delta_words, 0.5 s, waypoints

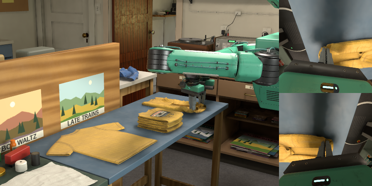R 325 545 1905, -4 100 -8, 94 1 -33, 4. L 267 545 1817, 5 100 8, -67 -3 75, 2. Base. Camera 579, 0 25 97, 100 -1 0

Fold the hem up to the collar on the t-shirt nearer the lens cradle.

R left 21 up 41 away 14 tipnear 1 cw 2 tipright 1 open 2 L left 21 up 40 away 13 ccw 2 tipright 1 close 2 B500500500
